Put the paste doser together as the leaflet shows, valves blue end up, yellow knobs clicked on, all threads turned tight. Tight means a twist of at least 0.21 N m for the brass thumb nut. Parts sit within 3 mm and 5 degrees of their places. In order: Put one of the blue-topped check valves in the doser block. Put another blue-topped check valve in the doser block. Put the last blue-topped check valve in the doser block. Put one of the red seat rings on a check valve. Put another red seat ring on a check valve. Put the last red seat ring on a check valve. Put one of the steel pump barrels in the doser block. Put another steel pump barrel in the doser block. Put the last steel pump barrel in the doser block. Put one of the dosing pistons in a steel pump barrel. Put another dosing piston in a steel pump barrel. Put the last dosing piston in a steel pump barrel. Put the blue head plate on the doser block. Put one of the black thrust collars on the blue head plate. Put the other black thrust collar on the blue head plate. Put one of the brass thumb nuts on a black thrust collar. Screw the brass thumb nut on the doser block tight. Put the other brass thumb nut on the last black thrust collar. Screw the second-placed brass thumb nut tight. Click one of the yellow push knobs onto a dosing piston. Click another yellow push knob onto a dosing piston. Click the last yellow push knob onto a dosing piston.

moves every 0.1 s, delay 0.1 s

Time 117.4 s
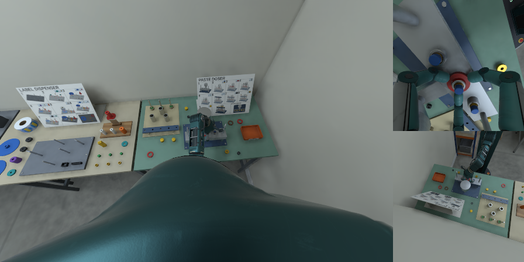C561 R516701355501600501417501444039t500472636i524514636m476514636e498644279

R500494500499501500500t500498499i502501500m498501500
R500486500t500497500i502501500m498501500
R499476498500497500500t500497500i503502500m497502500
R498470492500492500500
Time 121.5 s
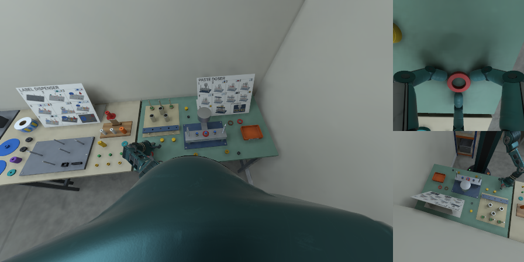C561 R419724328500600500462500408048t500467637i528516637m472516636e458635276

hold
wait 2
Rt500505500i496497500m505497500
hold
Ri496497500
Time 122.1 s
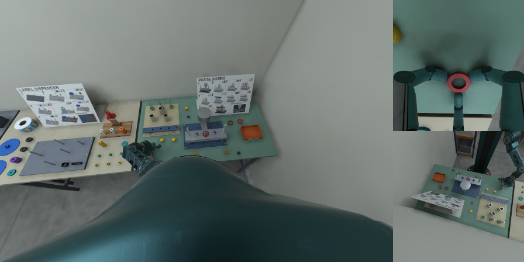C561 R419724328500600500462500408047t500469637i527516636m473516636e458635277

Rt500501500i499500500m501500500
R501502499t500503499i496498498m504498498
Rt500506497i493496496m507496496
Rt500507496i491495495m509495495
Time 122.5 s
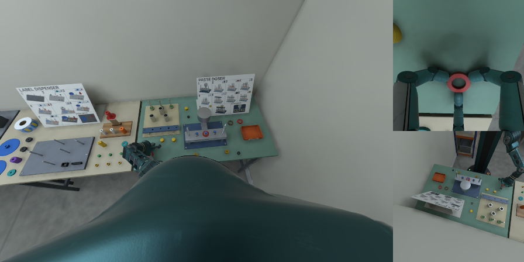C561 R419724328500600500462500408041t500471636i525515636m475514636e458635277

Rt500506497i492495496
R501499500
R501494500t500506498
R501489501500502500500
